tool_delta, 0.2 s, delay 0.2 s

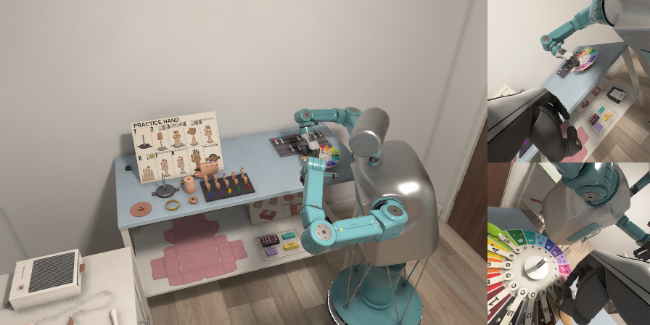R 317 1155 1637, -5 100 -2, 39 0 -92, 0, tips 17 35 107, 19 53 109, 7 43 69. L 239 1055 1280, -1 100 1, 15 1 -99, 8, tips 18 -31 106, 18 -63 108, 7 -44 74. Base. Camera 1221, -1 58 81, 100 2 0

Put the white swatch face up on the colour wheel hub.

R501499501500503502501t500503499i500498499m500500501 L500500500500500500499t500501500i500501500m500500500 B500500500
